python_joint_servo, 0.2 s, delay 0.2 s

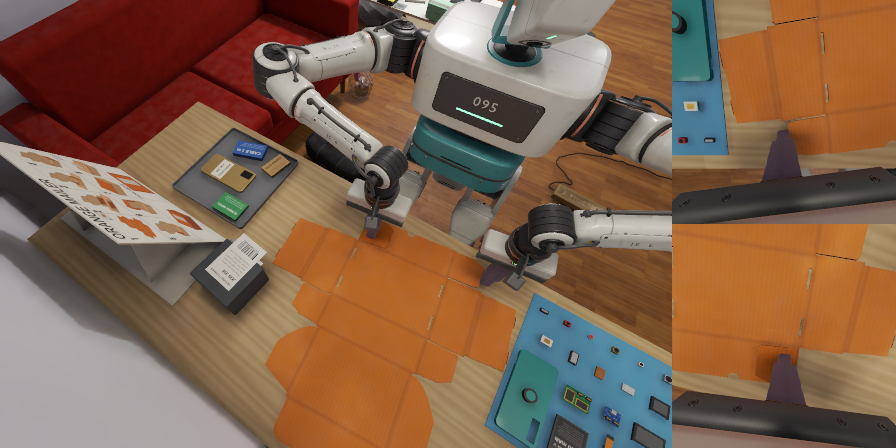R joints 100 32 -100 114 96 -82 75, 386 -97 18, 0 0 -100, 11 -99 0, 0. L joints 121 45 -123 127 102 -70 79, 353 189 19, 0 1 -100, 11 -99 -1, 0. Torso joints 206. Base. Camera 741 20 735, -40 -25 -88, -53 85 0
right.servo_j([1.754, 0.552, -1.754, 1.988, 1.678, -1.432, 1.307])
right.gripper.move(0.000)
left.servo_j([2.111, 0.788, -2.155, 2.209, 1.776, -1.224, 1.382])
left.gripper.move(0.000)
torso.move(0.206)
base.move(0.000, 0.000, 0.000)

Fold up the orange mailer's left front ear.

right.servo_j([1.744, 0.550, -1.764, 1.985, 1.664, -1.422, 1.307])
left.servo_j([2.153, 0.762, -2.087, 2.183, 1.869, -1.273, 1.375])
base.move(0.000, 0.000, -0.001)
